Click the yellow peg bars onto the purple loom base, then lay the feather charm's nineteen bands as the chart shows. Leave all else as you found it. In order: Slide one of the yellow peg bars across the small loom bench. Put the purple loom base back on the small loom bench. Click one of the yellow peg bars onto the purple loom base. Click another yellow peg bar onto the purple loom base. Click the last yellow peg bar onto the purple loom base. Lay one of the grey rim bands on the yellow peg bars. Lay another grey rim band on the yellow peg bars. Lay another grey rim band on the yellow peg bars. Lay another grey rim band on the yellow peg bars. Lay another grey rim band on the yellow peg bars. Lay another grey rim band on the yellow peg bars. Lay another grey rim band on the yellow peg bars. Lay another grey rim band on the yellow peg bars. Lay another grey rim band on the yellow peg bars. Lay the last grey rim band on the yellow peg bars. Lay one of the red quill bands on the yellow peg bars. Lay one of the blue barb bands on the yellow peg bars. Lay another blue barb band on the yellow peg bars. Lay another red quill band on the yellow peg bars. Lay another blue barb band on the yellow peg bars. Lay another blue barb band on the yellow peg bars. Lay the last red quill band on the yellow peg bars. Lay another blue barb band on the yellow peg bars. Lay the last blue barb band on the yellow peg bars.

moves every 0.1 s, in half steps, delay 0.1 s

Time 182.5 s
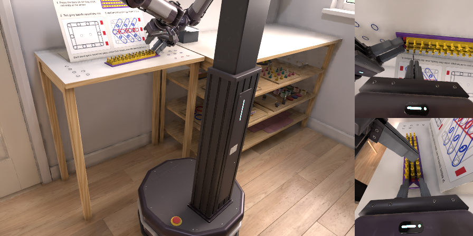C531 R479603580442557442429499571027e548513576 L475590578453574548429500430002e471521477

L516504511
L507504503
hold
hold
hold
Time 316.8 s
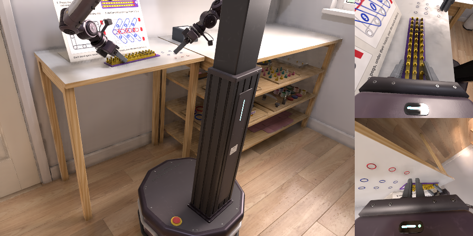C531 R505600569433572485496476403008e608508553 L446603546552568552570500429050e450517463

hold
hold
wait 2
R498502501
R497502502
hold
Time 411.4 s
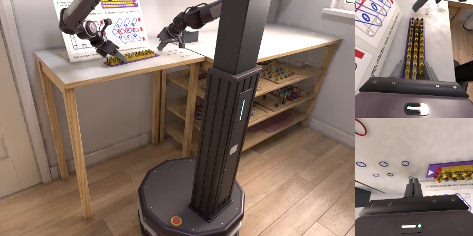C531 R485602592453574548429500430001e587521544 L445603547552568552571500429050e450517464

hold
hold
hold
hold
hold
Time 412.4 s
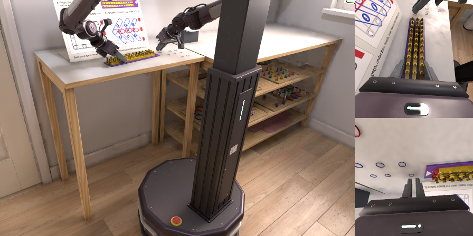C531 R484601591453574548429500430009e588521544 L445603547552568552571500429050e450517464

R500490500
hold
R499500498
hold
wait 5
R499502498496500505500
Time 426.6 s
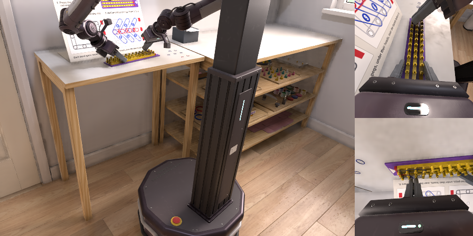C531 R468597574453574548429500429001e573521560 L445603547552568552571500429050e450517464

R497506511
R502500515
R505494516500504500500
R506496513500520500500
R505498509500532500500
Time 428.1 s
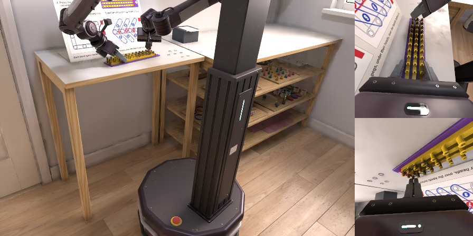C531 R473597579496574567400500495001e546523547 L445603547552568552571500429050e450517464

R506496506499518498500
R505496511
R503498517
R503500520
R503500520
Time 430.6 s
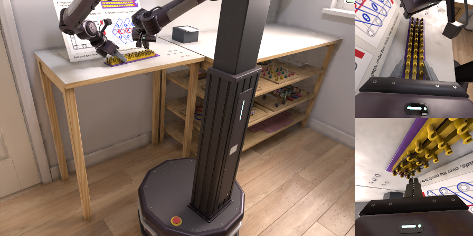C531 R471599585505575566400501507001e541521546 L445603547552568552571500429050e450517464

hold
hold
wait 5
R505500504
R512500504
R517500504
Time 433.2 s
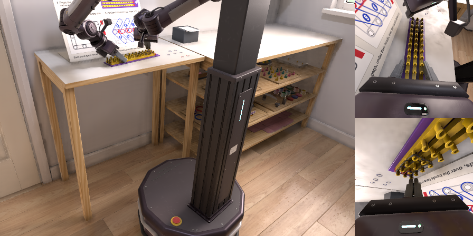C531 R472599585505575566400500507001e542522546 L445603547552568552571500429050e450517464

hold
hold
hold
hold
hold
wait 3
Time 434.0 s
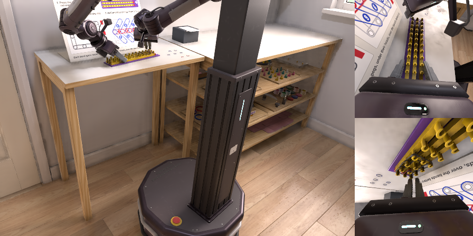C531 R472599585504575566400500507007e542522546 L445603547552568552571500429050e450517464

R501498502
R501494502
R499488503502500499507e501498513
R499478503
R499474498493492497500
R497482488478478490500
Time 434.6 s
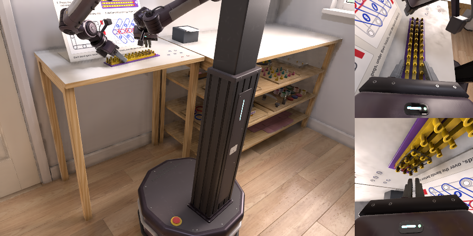C531 R472595585504575566400501506008e543522550 L445603547552568552571500429050e450517463

R498492482466466483500
R498498478461460479500
R498500478460458478500
R501502478464458475500
R504504479466456472500
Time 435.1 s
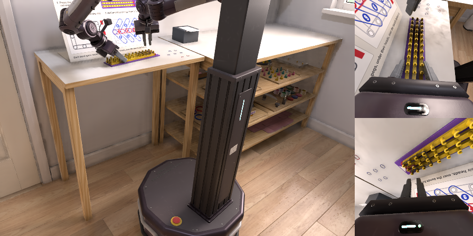C531 R471593580501592539406514469014e553523551 L445603547552568552571500429050e450517464

R504504479468456468500
R504506479474460469500
R502510485480468475500
R502512492487478482500
R502510496493490493500
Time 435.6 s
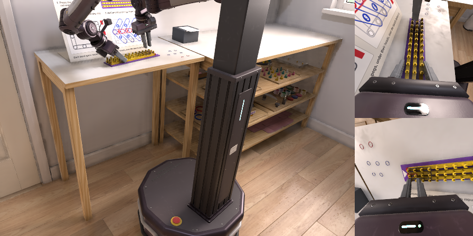C531 R472595575516597518429524434014e547523549 L445603547552568552571500429050e450517463

R502508499
R500504500500500500500
R500502500
hold
hold
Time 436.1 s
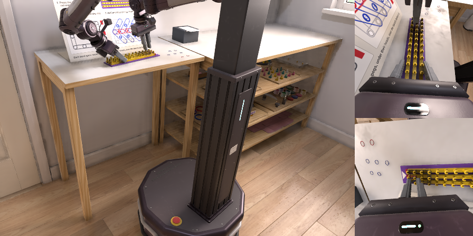C531 R472597575518597517431525432014e547523549 L445603547552568552571500429050e450517463

R500500500500500500496
hold
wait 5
R503502501
R503504501
R500506500
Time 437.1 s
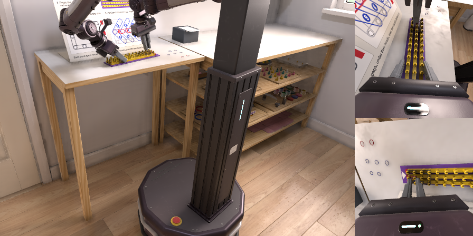C531 R472597575518597517431525432010e547523549 L445603547552568552571500429050e450517463

R499506498
R497504499
R496502498499500503500
R497502495490500511500
R498504497479500520500
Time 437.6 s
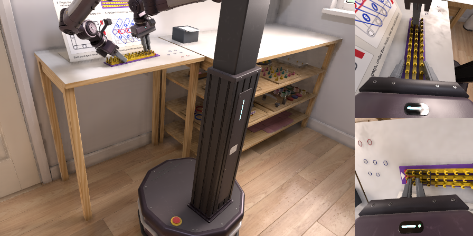C531 R472599574516597516431523431009e547523547 L445603547552568552571500429050e450517463

R499504498477500524500
R499504498480500522500
R502504499487500513500
R501506497
R502510499
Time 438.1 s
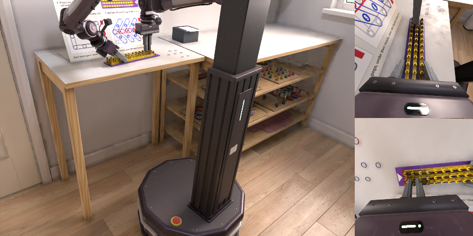C531 R472599575500600500429500430009e550524537 L445603547552568552571500429050e450517464

R502514499
R502516499
R500510500
R500506500
hold
hold
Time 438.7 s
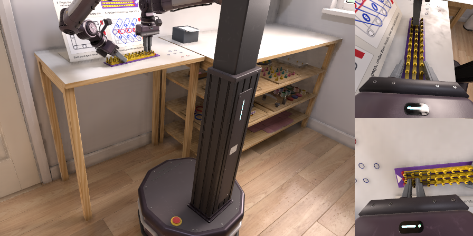C531 R472601574500600500429500430010e550524537 L445603547552568552571500429050e450517464

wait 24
R500500500
R499496498
R499494498
R499492498
R499490498
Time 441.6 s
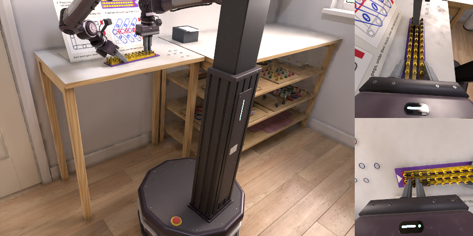C531 R472600574500600500429500430009e550524537 L445603547552568552571500429050e450517463

R500490500
R500488500
R500486500
R500482500
R500482500
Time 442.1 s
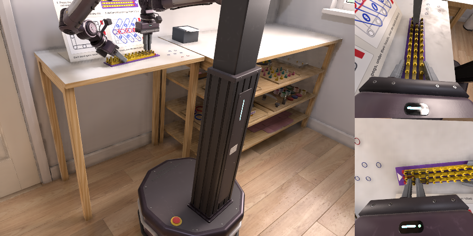C531 R472597574500600500429500430010e551525537 L445603547552568552571500429050e450517463

R501488502
Re509500511
hold
Re508502514
hold
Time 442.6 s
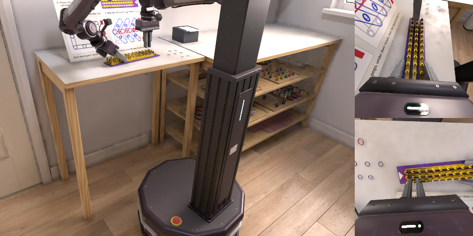C531 R472595574500600500429500430010e553525539 L445603547552568552571500429050e450517464

Re506500513
R503500501500496504504
R513500506500490512500
R526502508502482522500e550504478
R538502512503472536500e570502461
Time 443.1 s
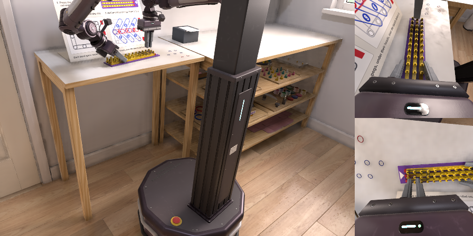C531 R474595575491600501435495424010e560525538 L445603547552568552571500429050e450517463

R545500517504466545500e572498449
R549498519505464546500e562494452
R551498518505462546500
R552498515505462546500
R550498512504464545500
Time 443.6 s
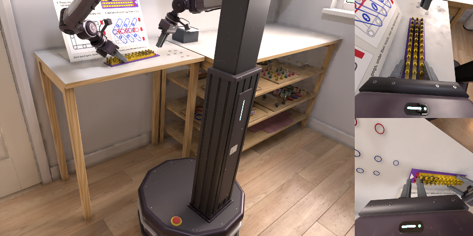C531 R488595580451587495471478407014e577524528 L445603547552568552571500429050e450517464

R544502510504466540500
R536510508503474531495
R520522506501484521500
R508530502
R502524499
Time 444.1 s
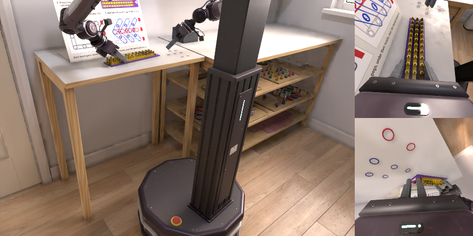C531 R496599582433572485496476403014e582523534 L445603547552568552571500429050e450517464

R499514498500500500500
hold
R500502500
hold
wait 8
R499508498
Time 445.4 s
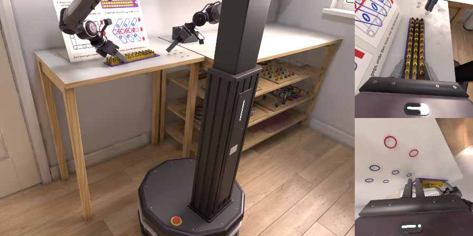C531 R496601582433572485496476403008e582523535 L445603547552568552571500429050e450517464

R498512497
R497510499
R499508498503500501500
R501506502509500499500
R499504503516500499500
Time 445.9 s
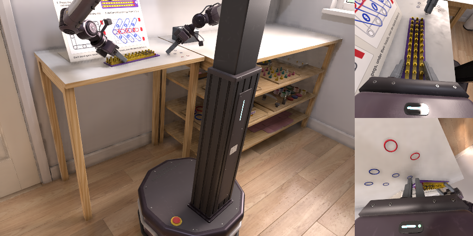C531 R496603582432572486496478403008e581523534 L445603547552568552571500429050e450517464

R499502503523500500500
R500502500525500499500
R499504498522500498500
R499504498519500500500
R499502498
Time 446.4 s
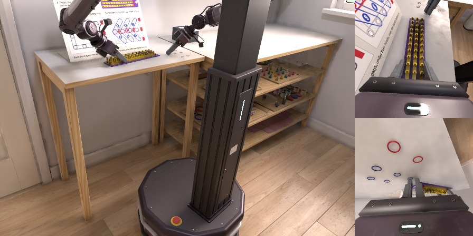C531 R496604582433574501496498400007e585522527 L445603547552568552571500429050e450517464

hold
hold
R499502498500500500497
hold
hold
hold
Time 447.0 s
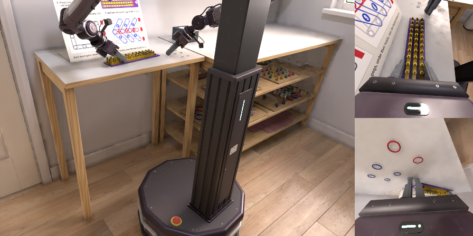C531 R496604581433574502497500400001e585521526 L445603547552568552571500429050e450517464

hold
hold
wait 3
R498502504e518496522
Re533492538
Re534492540
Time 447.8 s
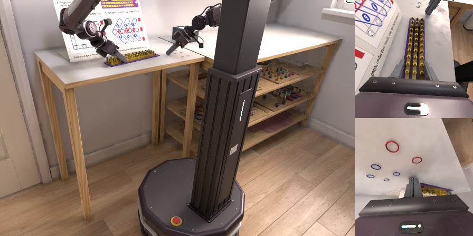C531 R496604582433574502497500400001e589521530 L445603547552568552571501429050e450517464

R499500503e531490539
R499488503e529488532
R496472500500502500500e522490512
R481452493500506500500
R468442489500514500500
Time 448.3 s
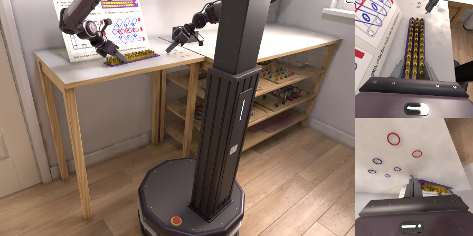C531 R494598582433574504494500400001e596518535 L445603547552568552571500429050e450517464

R455450488500528500500
R450466488500540500500
R453482489500548500500
R458492493502554499500
R461496494502556499500
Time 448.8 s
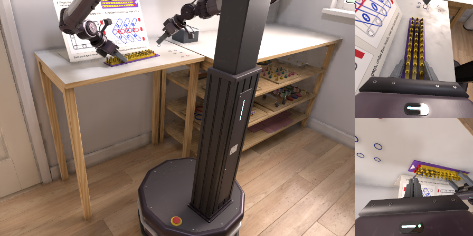C531 R482590579439574529457500410001e588519519 L445603547552568552571500429050e450517464

R464498492500554500500
R469500491500544500500
R471504492501530497500e449506487
R477506493502516499500e472508508
R485506495e490506514
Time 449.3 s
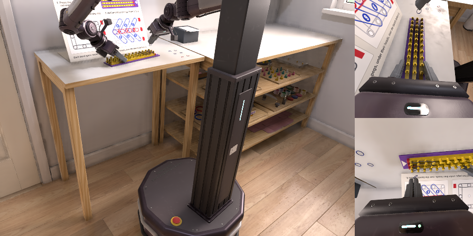C531 R473590577453574547429500429001e574520511 L445603547552568552571500429050e450517464

Re497504511
hold
hold
hold
hold
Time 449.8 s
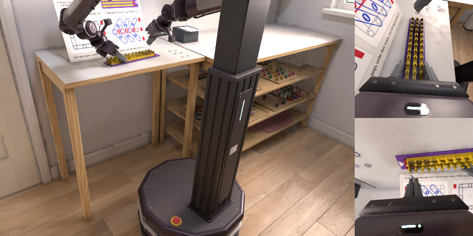C531 R473591577453574548429500430001e574521513 L445603547552568552571500429050e450517464

hold
hold
hold
hold
hold
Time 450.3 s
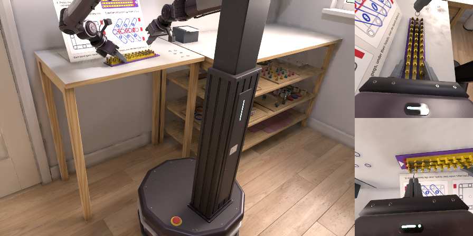C531 R473591577453574548429500430001e574521513 L445603547552568552571500429050e450517464

hold
hold
hold
hold
hold
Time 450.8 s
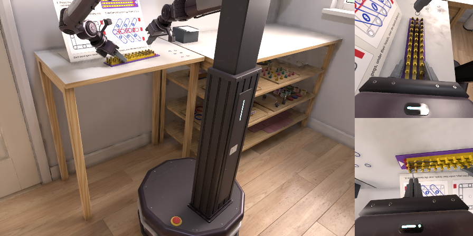C531 R473591577453574548429500430001e574521513 L445603547552568552571500429050e450517464

hold
hold
hold
hold
hold
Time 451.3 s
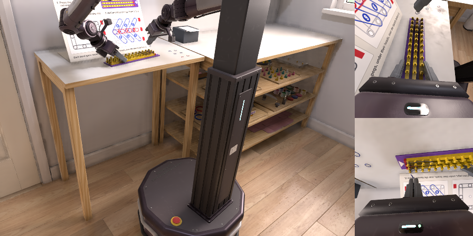C531 R473591577453574548429500430001e574521513 L445603547552568552571500429050e450517464

hold
R500510500
R498520501
R498516501
R500508500
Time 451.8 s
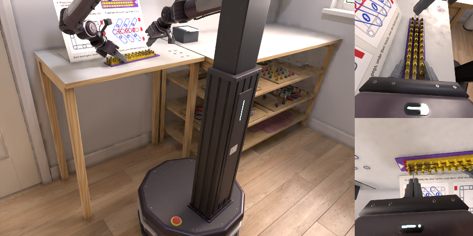C531 R472593577453574548429500430001e573521513 L445603547552568552571500429050e450517464

hold
R502502499
R500504500
hold
R500502500
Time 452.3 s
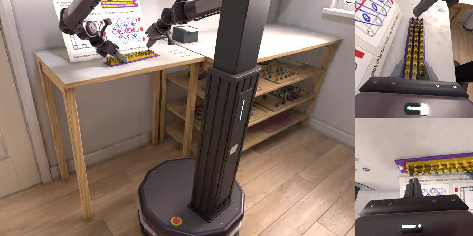C531 R473594577453574548429500430001e572521514 L445603547552568552571500429050e450517464

hold
R500502500
hold
R500500500
hold
hold
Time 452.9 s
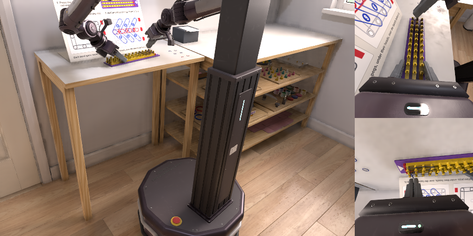C531 R472595577453574548429500430001e572521514 L445603547552568552571500429050e450517464

R501500497
R501502494
R497502492
R495502491
R492502491
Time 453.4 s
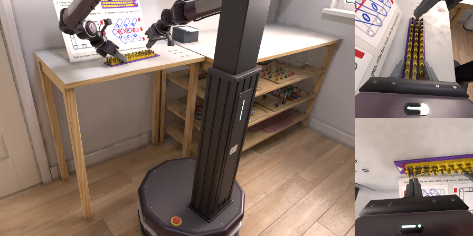C531 R472595575453574548429500430001e572521513 L445603547552568552571500429050e450517464

R492504491
R494506494
R495508496
R500506496
R501504494
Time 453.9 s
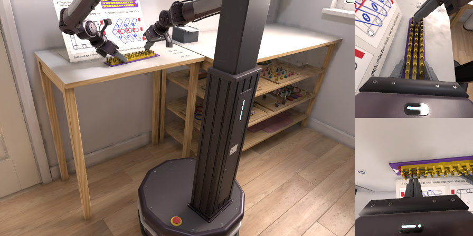C531 R470597574453574548429500430001e570521513 L445603547552568552571500429050e450517464

R499502498
R495502503
R494500506
R495500503
R501500494
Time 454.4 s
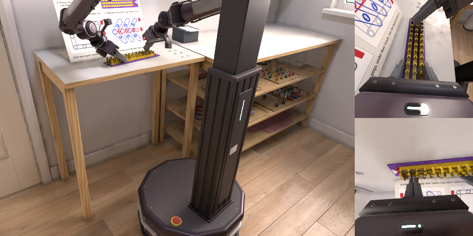C531 R469597574453574548429500430001e569522513 L445603547552568552571500429050e450517464

R506500487
hold
hold
hold
R504502500
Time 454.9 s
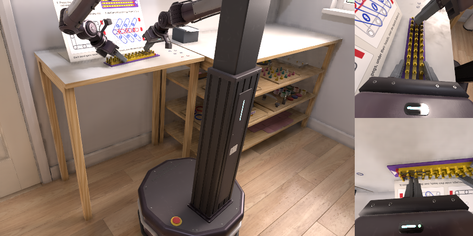C531 R470597572453574548429500430001e570521512 L445603547552568552571500429050e450517464

R511506498
R516502499
R515494502500498500500
R512494504499484498500
R508498505499470498500
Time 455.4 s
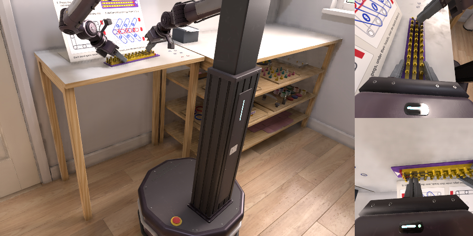C531 R473597572451574545433500426001e574521513 L445603547552568552571500429050e450517464

R505500504500464500500
R505500504498462501500
R503500505498462501500
R501500506500464500500
R500500504500464500500
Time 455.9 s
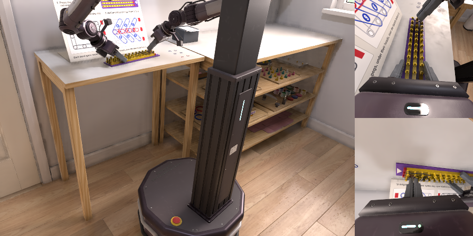C531 R474597573438575526462500407001e583522524 L445603547552568552571500429050e450517464

R502500503500464500500
R501500506500464500500
R500500507498462501500
R499500506498462501500
R500500504500466500500
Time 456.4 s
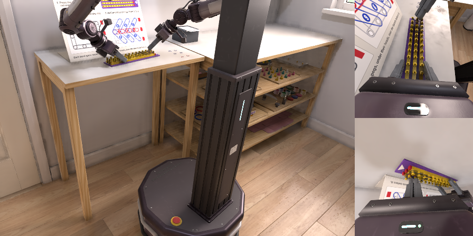C531 R474597575433574503496500400001e585522539 L445603547552568552571500429050e450517464

R504498502500478500500
R508496502
R514498500
R517498501
R518498503
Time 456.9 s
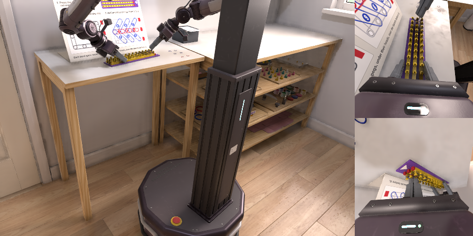C531 R477596575433574496506500400001e586522543 L445603547552568552571500429050e450517464

R517500504
R518502503
R518502503
R513506502
R504508500
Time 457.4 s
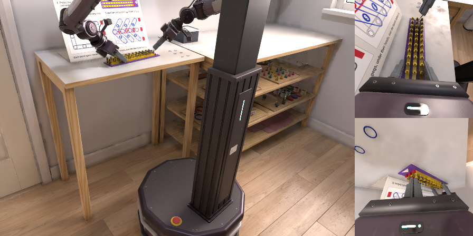C531 R480597576433574496506500400001e589521543 L445603547552568552571500429050e450517464

R501508497
R501508494
R502506492
R502504492
R501498490
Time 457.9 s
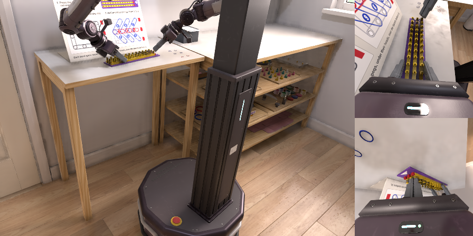C531 R480598575433574496506500400001e589521542 L445603547552568552571500429050e450517464

R500492488
R500494486
R500498481
R501500478
R503502482
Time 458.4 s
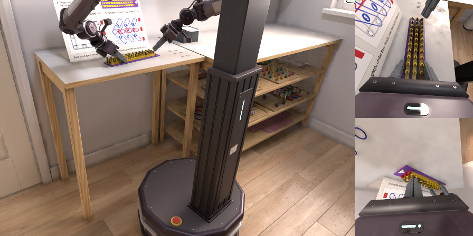C531 R480597572433574497506500400001e590520540 L445603547552568552571500429050e450517464

R505506490
R507510496
R505510504
R501504513
hold
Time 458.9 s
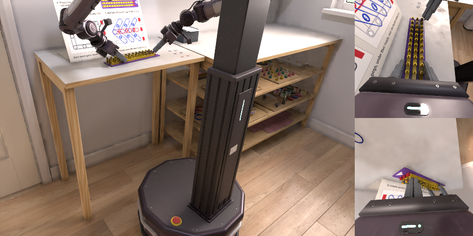C531 R480598572433574497506501400001e589521541 L445603547552568552571500429050e450517464

hold
hold
R503502501499500498507
hold
hold
hold
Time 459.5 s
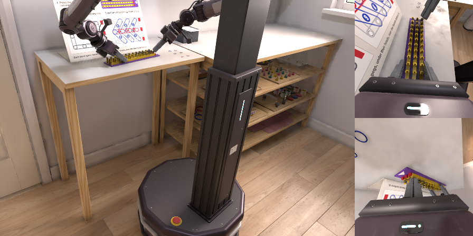C531 R480598573433574496506500400006e589521541 L445603547552568552571500429050e450517464

hold
R502498499
R502496499
R502490499
R502484499500500500507
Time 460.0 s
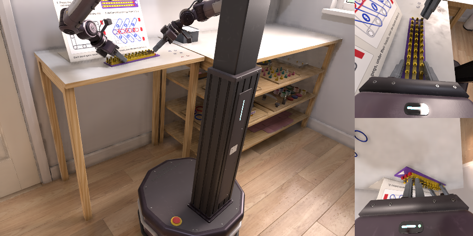C531 R480597573433574496506500400006e590521541 L445603547552568552571500429050e450517464

R502478499
R500478500
R499486498
R499494498
hold
